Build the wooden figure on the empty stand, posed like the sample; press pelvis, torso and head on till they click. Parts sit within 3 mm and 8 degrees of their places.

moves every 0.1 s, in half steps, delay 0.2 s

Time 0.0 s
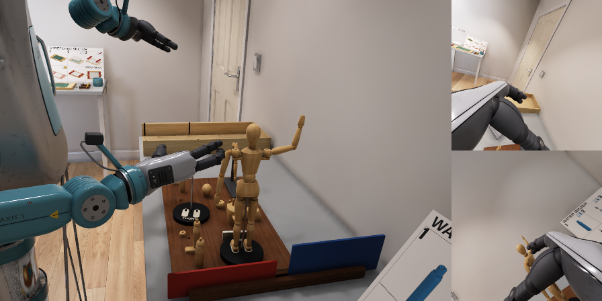C522 R485557405521500598597484479096t515488623i521606624m504606625e396550320 L464515483588542521526493404096t515512623i521394624m504394625e416448497

hold
B500502496
B501507487
B502514475
B503521463
B504527451
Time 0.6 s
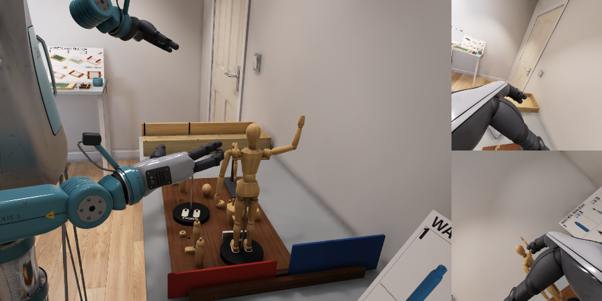C522 R483557403526500596595484474096t515488623i521606624m504606625e392550322 L467515482589542516521493403096t515512623i521394624m504394625e419448498

B506532442
B507536435
B507539430
B507540427
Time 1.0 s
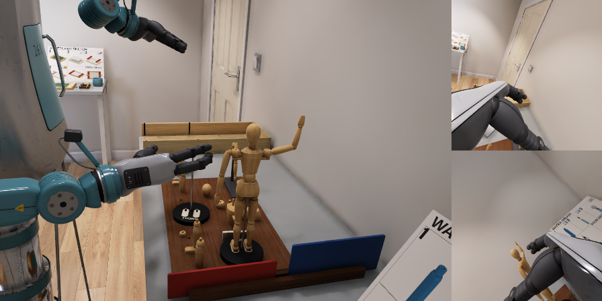C522 R477557400544500590589484457096t515488623i521606624m504606625e374550336 L476515480591543500503493400096t515512623i521394624m504394625e431448504

B507540426
B507539427
B507538431
B507535437
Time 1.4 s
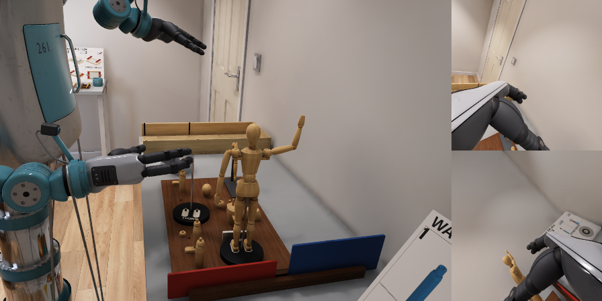C522 R469557396563500577577484438096t515488623i521606624m504606625e354550358 L486515475588542479480493402096t515512623i521394624m504394625e448448509

B506530445
B504525455
B502519466
B501512477
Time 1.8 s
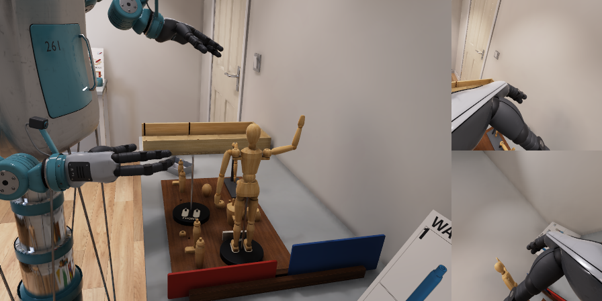C522 R464557396574500567567484427096t515488623i521606624m504606625e343550377 L493515471584543466466493406096t515512623i521394624m504394625e462448510

B501505490
hold
hold
hold
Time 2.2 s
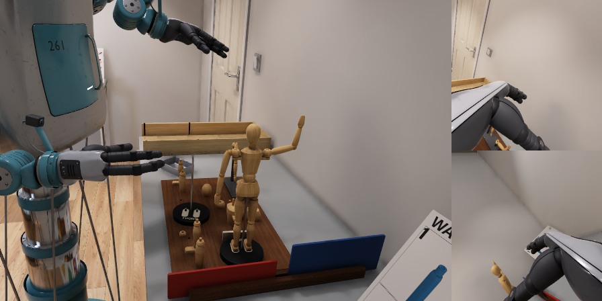C522 R463557395577500564563484424096t515488623i521606624m504606625e341550382 L494515469582542463462493408096t515512623i521394624m504394625e465448509

hold
hold
hold
hold
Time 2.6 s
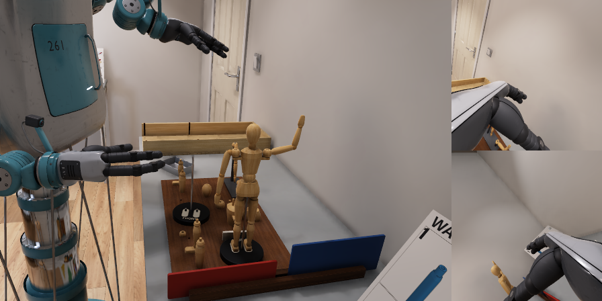C522 R463557395577500564563484424096t515488623i521606624m504606625e341550382 L494515469583542463462493408096t515512623i521394624m504394625e465448509

hold
hold
R500508500e502506493 L500508500e511526513
R500524500e501520485 L502524499e524562525
R502538499e502532482 L502538499e528586528
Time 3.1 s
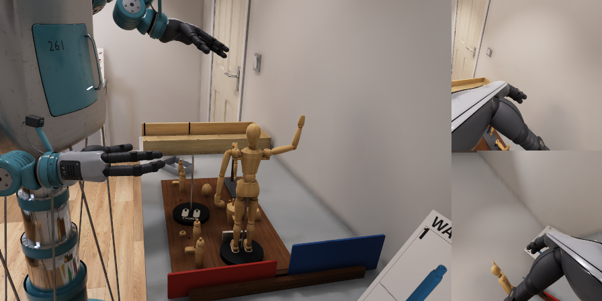C522 R463557395577500564563484424096t515488623i521606624m504606625e341551381 L494515469583542463462493408096t515512623i521394624m504394625e466450510

R503540501e502536482 L502540499e525588527
R500530500e502528482 L500532500e520572520
R498514501e501514485 L498516501e510538509
hold
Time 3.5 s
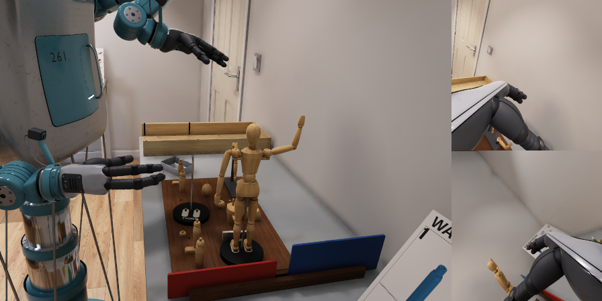C522 R463565395577500564563484424096t515488623i521606624m504606625e341557378 L494524469582543463462493408096t515512623i521394624m504394625e471468516

hold
hold
hold
hold
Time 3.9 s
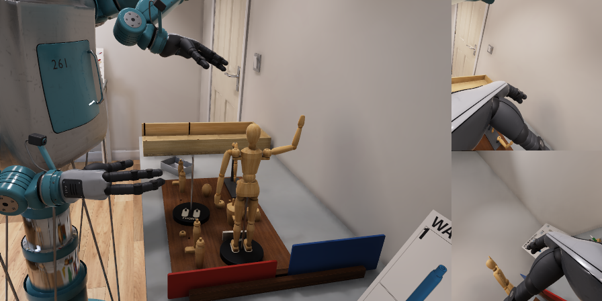C522 R463566395577500564563484424096t515488623i521606624m504606625e341558377 L494524469583542463462493408096t515512623i521394624m504394625e471469516

L501506502499498503500
L502520512500494511500
L504542528498488524500e502510527
L503566546495482538500e500514545
L495586560489474551500e497518559
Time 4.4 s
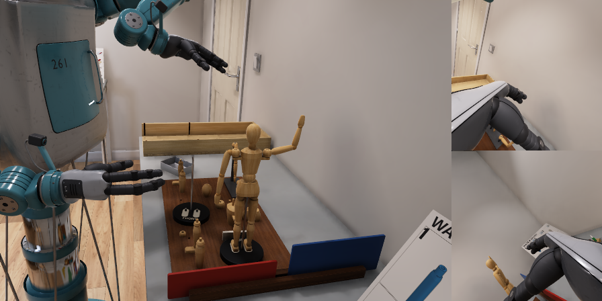C522 R463566395577500564563484424096t515488623i521606624m504606625e341558377 L494527471581547465465491407096t515512623i521394624m504394625e472470519

L481602567481466563500e492524574
L461612566471460571500e486532587
L443612558461452577500e478538594
R500500500 L430602541450444577500e469540597
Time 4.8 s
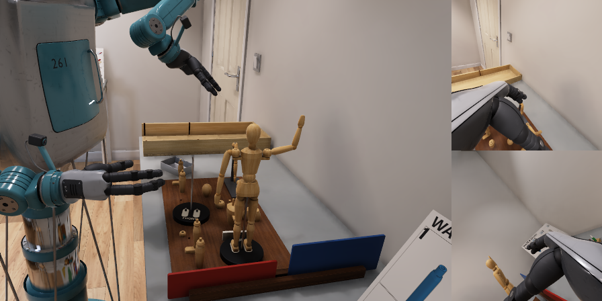C522 R463566395577500564563484424096t515488623i521606624m504606625e341558376 L491548484563573474494472404096t515512623i521394624m504394625e470476534

L429584521440436572500e458544599
L442562500430426565500e447544602
L466540489426418554500e440544595
L495522487429414540500e431542588
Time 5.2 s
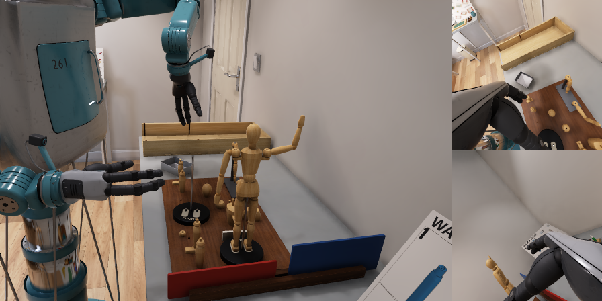C522 R463566395577500564563484424096t515488623i521606624m504606625e342557376 L476569491531587461554450432096t515512623i521394624m504394625e462485555

L525508497434410529500e427540577
L548500514443410519500e425534567
L560500533453416511500e429528555
L561504548464424505500e437518543
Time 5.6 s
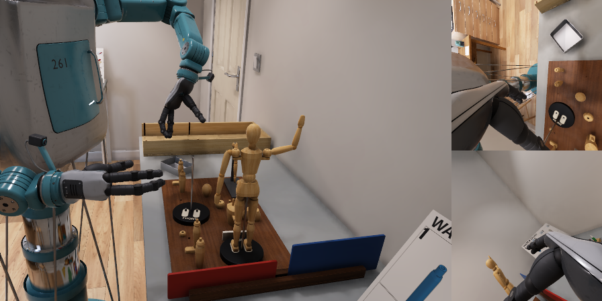C522 R463566395577500564563484424096t515488623i521606624m504606625e342558376 L477572489542571443589454508096t515512623i521394624m504394625e447493572

L555504554474436504500e444514534
L543504550484452502500e459514522
L526504535489470500500e473506514
L511502517496486500500e486502508
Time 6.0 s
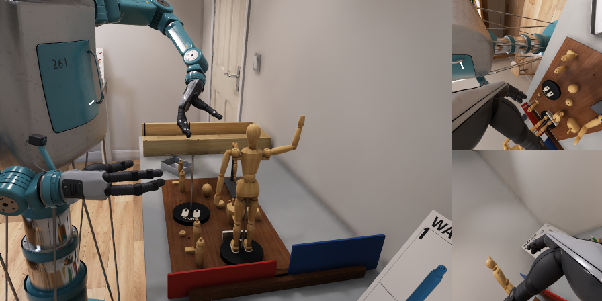C522 R463566395577500564563484424096t515488623i521606624m504606625e342558376 L490573499566561456571467562096t515512623i521394624m504394625e435497579

hold
hold
hold
hold
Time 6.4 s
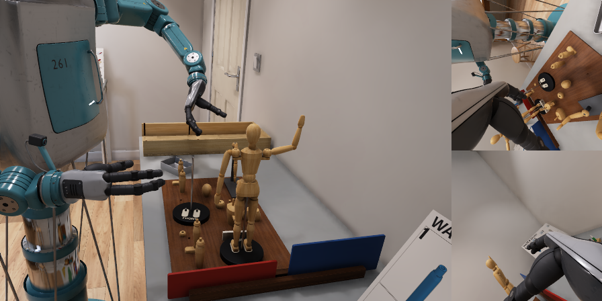C522 R463566395577500564563484424096t515488623i521606624m504606625e341558376 L493573503570559461565469570096t515512623i521394624m504394625e434497580

L502500495499500498500
L506494487496498495500
L511488479491498493500
L517482470488496490500
L523478464484494487500
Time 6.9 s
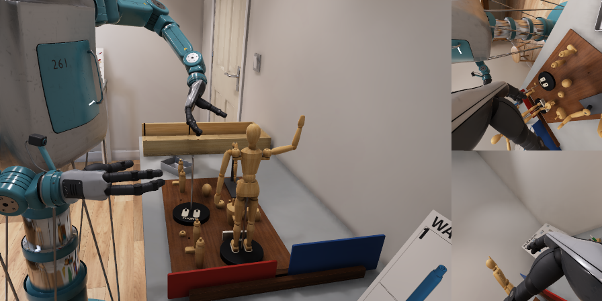C522 R463566395577500564563484424096t515488623i521606624m504606625e341558376 L494572501572557460563469571096t515512623i521394624m504394625e435497579

L527472458482490486500
L531468456481486484500
L532468456483482483500
L535472461483478483500
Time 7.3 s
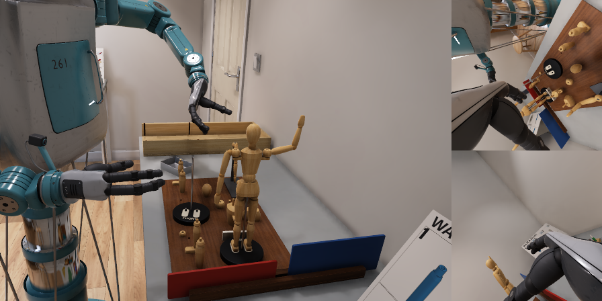C522 R463566395577500564563484424096t515488623i521606624m504606625e341558377 L499566493579545459556472578096t515512623i521394624m504394625e437500578

L535476468485474484500e511534489
L531484480491470488500e508536488
L526496490496466495500e507538489
L517512500503464501500e502546489
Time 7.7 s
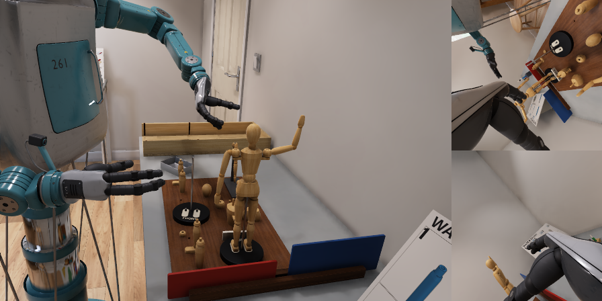C522 R463566395577500564563484424096t515488623i521606624m504606625e341558377 L508560485591530472535476590096t515512623i521394624m504394625e440507575

L508526510510466509500e498550488
L492540518515468518500e492552490
L475552524520472525500e486552490
L459560528524480529500e481552490
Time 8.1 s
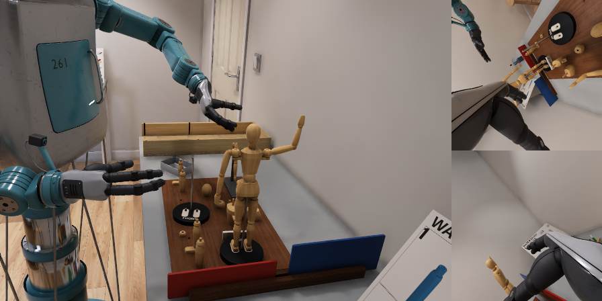C522 R463566395577500564563484424096t515488623i521606624m504606625e341558376 L510564487594535495515473595096t515512623i521394624m504394625e440517573

L445562529527486537500e476550492
L430562529526492541500e473548491
L419558529525500544500e469542492
L413550524523508545500e468540495
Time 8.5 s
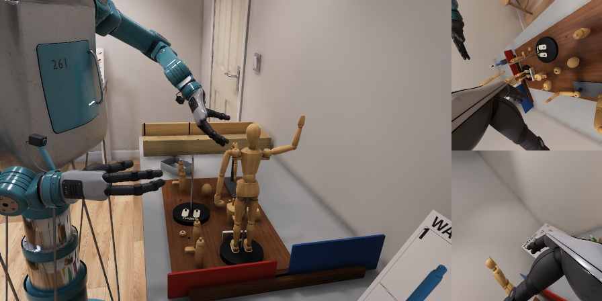C522 R463566395577500564563484424096t515488623i521606624m504606625e341558376 L500578494582555515511459590096t515512623i521394624m504394625e435528571

L410540523521512543500e466536496
L412532521516514541500e466532496
L419524518512516536500e467526498
L427516517508516533500e471522496
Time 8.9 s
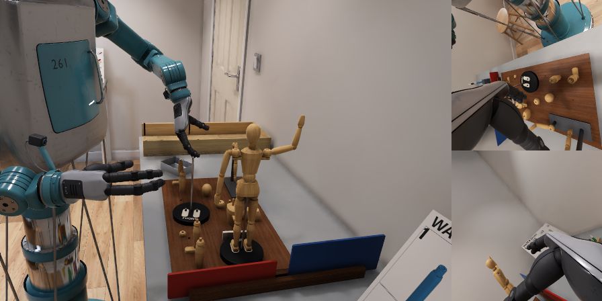C522 R463566395577500564563484424096t515488623i521606624m504606625e342558376 L478589501560577521534451580096t515512623i521394624m504394625e427535571

L439510514506514528500e475518497
L452506510504512522500e480514497
L464504507502510516500e486510497
L479502506502506510500e491504499
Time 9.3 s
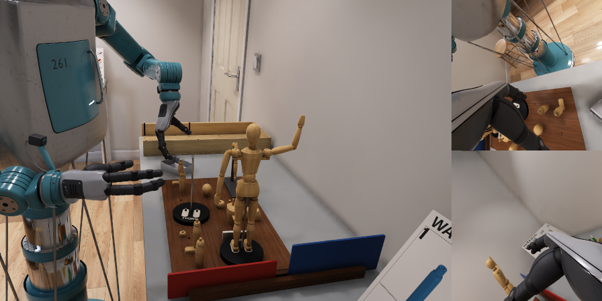C522 R463566395577500564563484424096t515488623i521606624m504606625e341558376 L463592504545587519553457573096t515512623i521394624m504394625e421539570

hold
L500500500
hold
hold
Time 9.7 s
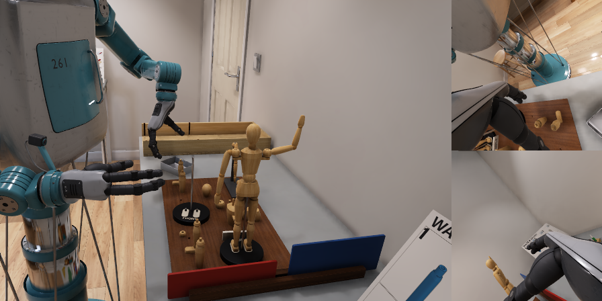C522 R463566395577500564563484424096t515488623i521606624m504606625e342558376 L461593504541589519557459571096t515512623i521394624m504394625e420539570

hold
Ri501500500
Rm501500500
Ri502500500m502500500
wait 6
Li501500500
Lm501500500
Li502500500m502500500
hold
hold
hold
hold
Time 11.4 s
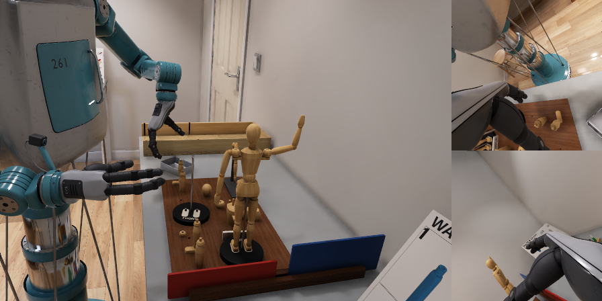C522 R463566395577500564563484424096t515488623i523605624m506606625e342558376 L461593504541589519556459571096t515512623i523394624m506394625e420539570

hold
R515504505495498504500t500504501i500493501m500496500 L503500514494506502500t500496501i500507501m500504500
R530510512489496511500t500509501i500487501m500490500 L508502527489514504500t500491501i500513501m500510500
R538514516483494517500t500511501i501486500m500488500 L512504536481522507500t500489501i501514501m500512500
R538516516478494521500t500513500i501489500m500488500 L512504538478526509500t500487500i501511500m500512500
R533520513474494523500t500512500i500488500m500488500 L510506537478526509500t500488500i500511500m500512500
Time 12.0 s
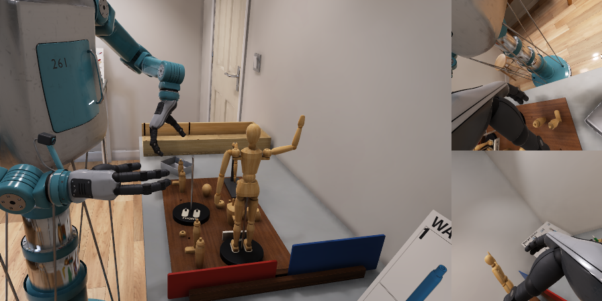C522 R469569398574513566567483428079t515498624i524591625m506595625e346560377 L462593510539592505566468568079t515502624i524409626m506405625e419533575

R528520513475492524500t500512500i500487500m500488500 L508508533475526507500t500488500i500511500m500512500
R524520512475492524500t500512500i500488500m500488500 L509512531475528507500t500488500i500511500m500512500
R524522512474492523500t500511500i500494500m501488500 L509516529477530507500t500489500i500511500m500512500
R521522511474492523500t500510500i500495500m501490500 L510520526477530507500t500490500i500506500m500510500
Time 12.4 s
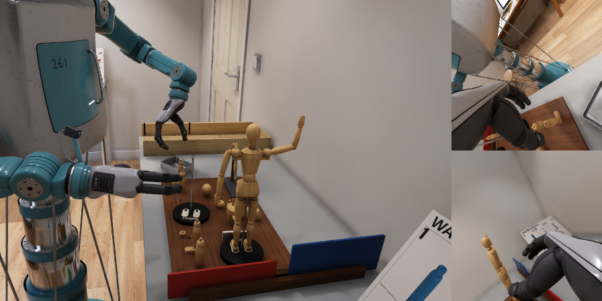C522 R475574401566538565574483435049t515514624i524576625m506580625e352564379 L464595516532593481581484557050t515486624i524423626m506420625e418527579

R519522512475492524500t500502500i500496500m500495500 L509524524477528507500t500498500i500504500m500505500
R518522513475492524500t500503500m500497500 L508528516479526506500t500497500m500503500
R518522513475492524500 L507528508482522505500i500503500
R516524513475492524500t501514497i499494499m500492498 L508526499489516504500t501487497i499507498m500507498
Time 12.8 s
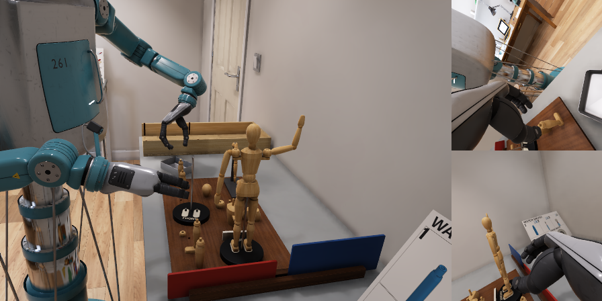C522 R478580403553560560581485443037t515520625i524571625m507572625e361567379 L465600519521589460591497541037t515480625i524429626m506428625e420532575

R516526513475492524500t500502500i500499500m500499500 L507522495494510502500t500498500i500501500m500501500
R515526516474492523500i500502500 L503512497i500497500
R515524518474492523500e556508496 L499504498500502500500m501497501
R516526520475492524500m500502500e562504487 Li500498500
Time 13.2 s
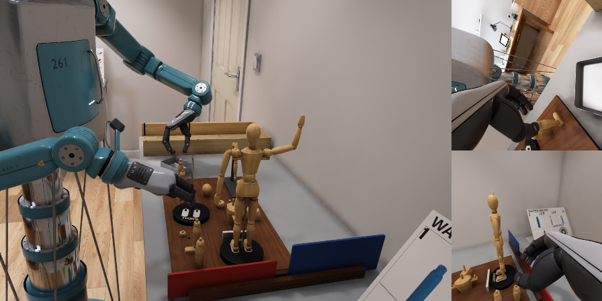C522 R481585405540576551586489449030t515524624i524570625m507570625e371569380 L466604518517587455593500536030t516476624i524431625m506430625e422537571

R517528521475492524500e564502493 Lm500499500
R517532528475492524500e565500497
R517534532476494522500e566498499
R515538535482494515500e555496503
